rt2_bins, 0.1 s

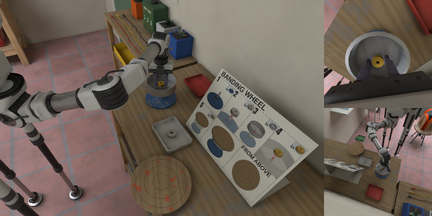R 772 240 103, 0 -1 -100, 98 -21 0, 39. Base. Camera 680 -591 766, 8 70 -71, 99 -12 0

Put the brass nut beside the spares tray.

0 128 128 128 128 128 128 255 128 128 128
